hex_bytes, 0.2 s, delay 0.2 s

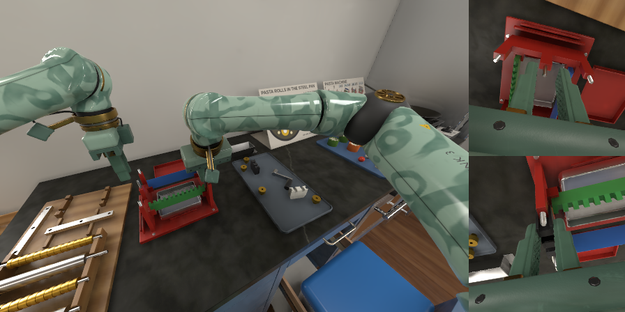R -79 298 337, -14 95 28, -89 0 -45, 16. L -271 252 296, 1 100 -4, -46 4 89, 22. Base. Head -12 34. Camera 1348, 0 57 82, 100 0 0

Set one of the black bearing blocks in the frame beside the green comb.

80B80083A800800800FFC800800800800800800CCB800800800800800
